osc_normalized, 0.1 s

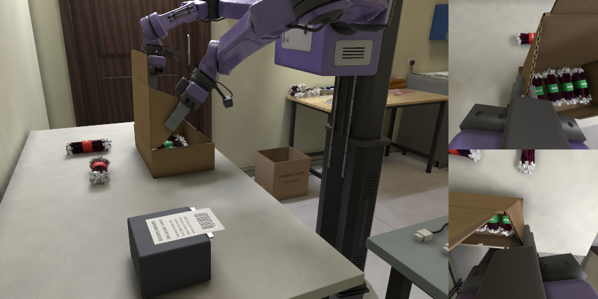R 554 -182 177, 13 6 -99, 42 -91 0, 6. L 515 114 149, 61 -7 -79, -13 -99 -1, 7. Base. Camera 591 975 379, -23 -91 -33, -97 24 0

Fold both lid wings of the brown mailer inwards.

[-0.031, 0.025, -0.018, 0.020, -0.059, -0.132, 0.92, -0.012, -0.028, -0.018, -0.003, -0.058, 0.130, 0.84, 0.000, 0.000, 0.000]
